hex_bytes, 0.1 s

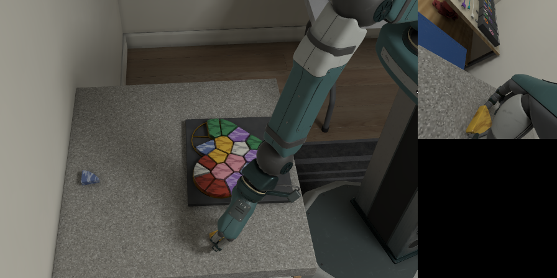R 34 1044 583, -27 95 16, -52 0 -85, 32, tips 15 13 124, 15 76 125, 7 44 74. Base. Camera 1063, 0 77 64, 100 0 0

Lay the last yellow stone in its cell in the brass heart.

7E78017B3800800800D738028197FA8027E77F2800800800800800800
